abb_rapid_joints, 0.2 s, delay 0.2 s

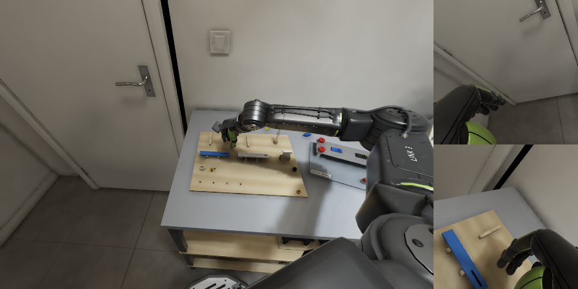R joints 77 61 -87 111 50 -63 61, 515 -262 96, 0 1 -100, 100 -2 0, 30, tips 15 24 125, 24 69 126, 6 69 126, -10 40 66, -21 39 59. L joints -2 120 34 125 105 -70 50, 378 273 375, 0 0 -100, -100 0 0, 96, tips 15 12 123, 21 -106 124, 4 -106 125, -13 -107 122, -28 -104 102. Torso joints 404. Base. Head -23 46. Camera 96 -32 574, 64 -27 -72, -39 -92 0
T_ROB_R: MoveAbsJ [77.0,60.9,-87.2,110.6,49.6,-62.7,60.7], vmax, fine, tool0;
T_ROB_R: g_MoveTo 29.8;
T_ROB_R: Set_thumb [15.0,24.4,124.5];
T_ROB_R: Set_index [24.1,69.3,125.8];
T_ROB_R: Set_middle [5.9,69.2,125.8];
T_ROB_R: Set_ring [-10.0,40.2,65.8];
T_ROB_R: Set_little [-21.2,39.5,59.2];
T_ROB_L: MoveAbsJ [-1.6,120.2,33.8,124.6,104.9,-70.2,50.2], vmax, fine, tool0;
T_ROB_L: g_MoveTo 96.0;
T_ROB_L: Set_thumb [15.0,12.0,123.1];
T_ROB_L: Set_index [21.1,-105.6,124.2];
T_ROB_L: Set_middle [4.0,-106.2,125.3];
T_ROB_L: Set_ring [-12.5,-106.9,121.5];
T_ROB_L: Set_little [-28.1,-104.4,102.2];
Set_torso [403.9];
Set_base [0.0,0.0,0.0];
Set_head [-22.9,45.7];

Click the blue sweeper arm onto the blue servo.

T_ROB_R: MoveAbsJ [77.1,43.2,-88.2,102.7,42.5,-78.4,83.5], vmax, fine, tool0;
T_ROB_R: g_MoveTo 29.6;
T_ROB_R: Set_thumb [15.2,24.2,124.5];
T_ROB_R: Set_index [24.0,68.4,125.8];
T_ROB_R: Set_ring [-10.0,40.1,65.3];
T_ROB_R: Set_little [-21.8,39.5,58.5];
T_ROB_L: MoveAbsJ [-1.5,120.1,33.8,124.8,104.9,-70.2,50.3], vmax, fine, tool0;
